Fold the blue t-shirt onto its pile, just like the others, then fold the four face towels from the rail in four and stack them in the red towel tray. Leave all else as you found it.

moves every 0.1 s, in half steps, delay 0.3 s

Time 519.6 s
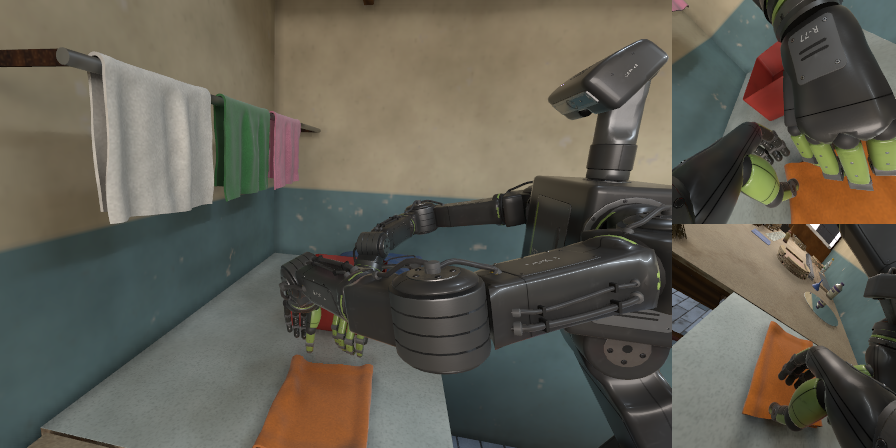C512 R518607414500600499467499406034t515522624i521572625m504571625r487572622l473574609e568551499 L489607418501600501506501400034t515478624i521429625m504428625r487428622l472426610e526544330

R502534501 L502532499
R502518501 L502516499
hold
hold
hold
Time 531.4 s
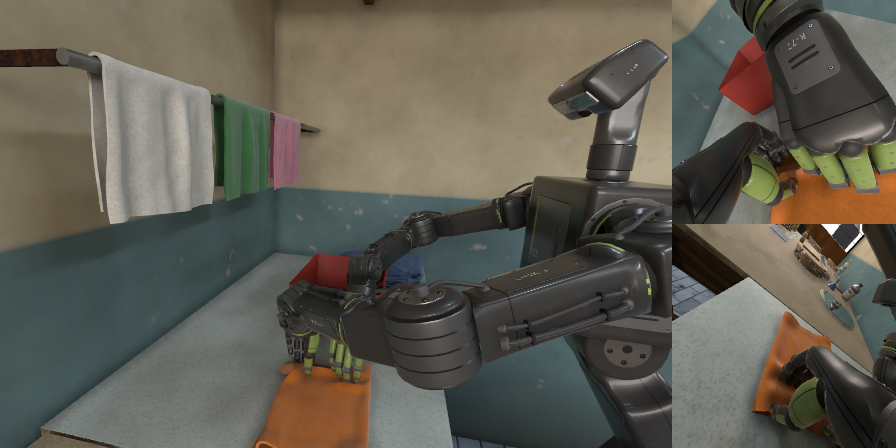C512 R515620413500600501471501404033t515523624i521571625m504571625r488572622l472574609e567558494 L488620417500600500502500400030t515476624i521431625m504431625r487431622l472428609e527551334

hold
hold
hold
R502504499 L502502501
R502508499e497500495 L502506501499500502500
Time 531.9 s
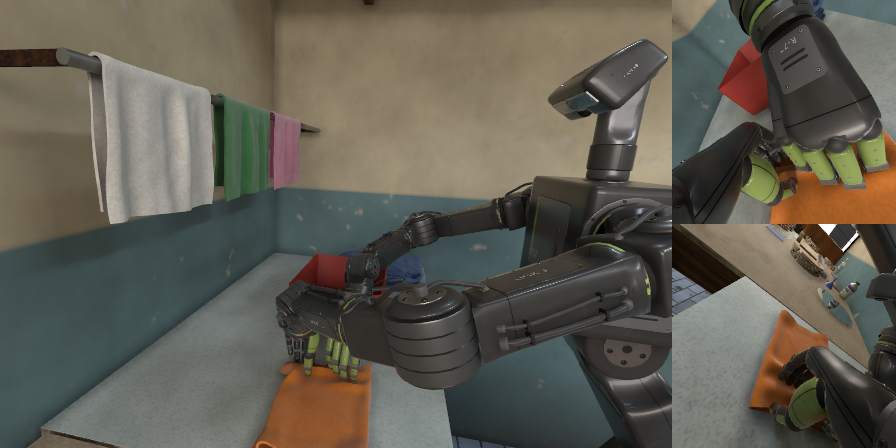C512 R514620414500600500471500404033t515523624i521571625m504571625r488572622l472574609e567558494 L488620417501600500502500400030t515476624i521431625m504431625r487431622l472428609e527551334

R502506499
hold
R504498501499500498500
hold
R502500499500500500500 Lt500499500
L502500499
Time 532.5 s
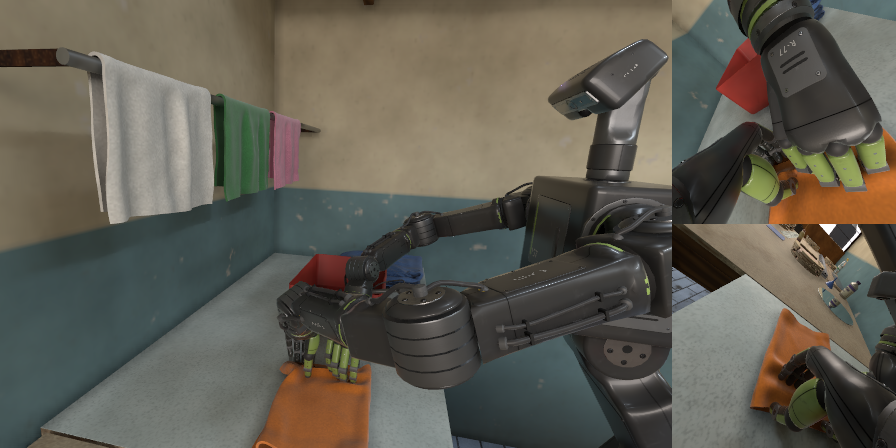C512 R514621414500600500471500404033t515523624i521571625m504571625r488572622l472574609e567558494 L488621417500600500502500400030t515476624i521431625m504431625r487431622l472428609e527552334

L504502499
R502502501 L504504501
Rm501501500 L502506499
R502502501i500501500 L502506499
R502502501 L502506501
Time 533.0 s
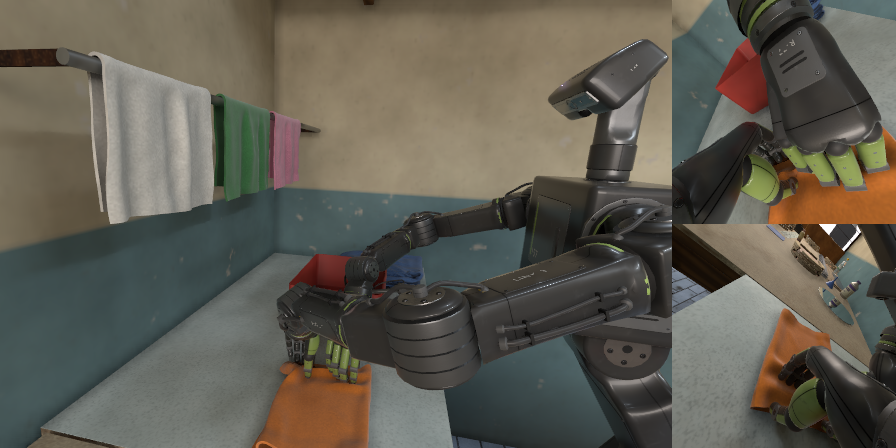C512 R514621414500600500471500404033t515523624i521571625m504571625r488572622l472574609e567558494 L488621417500600500502500400029t515475624i521431625m504431625r487431622l472428609e527552334

R502504499t500499501m500501501
R502504499
hold
R502504501i500501501
Rt500499500
